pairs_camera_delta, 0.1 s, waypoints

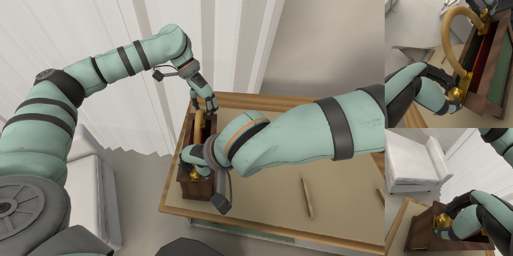R 9 105 403, 8 65 76, -80 -41 43, 25, tips 14 20 104, 20 58 105, 6 58 105. L 33 -53 532, 7 65 76, -79 -43 44, 27, tips 11 -18 104, 21 -57 106, 5 -58 105. Base. Head 27 42. Camera 543, -7 -64 -76

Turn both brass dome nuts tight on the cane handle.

R: position x=-2 y=-1 z=+0 rotation rx=-2.7 ry=-26.3 rz=-30.3 grip=+1 thumb thumb_x=+0 thumb_y=+1 thumb_z=+0 index index_x=+0 index_y=+1 index_z=+0 middle middle_x=+0 middle_y=+0 middle_z=+0 | L: position x=-1 y=+0 z=-1 rotation rx=-2.4 ry=-26.2 rz=-30.9 grip=+1 thumb thumb_x=+0 thumb_y=+0 thumb_z=+0 index index_x=+0 index_y=-1 index_z=+0 middle middle_x=+0 middle_y=-1 middle_z=+0 | base forward=+0 left=+1 turn_left=+0.1 | head pan=-0.2 tilt=+0.1
